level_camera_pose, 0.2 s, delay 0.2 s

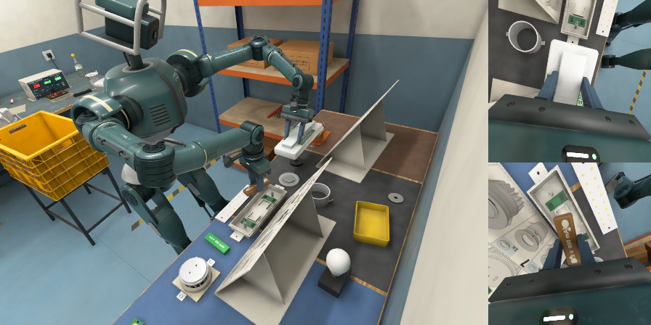R -20 620 678, 0 100 0, -57 0 82, 29. L 130 576 881, -21 94 -28, -81 0 59, 43. Base. Camera 754, -6 61 79, 99 10 0
R495655420500600500443500582029 L532644470479594472419500559043 B500500500

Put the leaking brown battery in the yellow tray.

R495655420500600500443500582000 L532644470479594472419500559033 B507505517
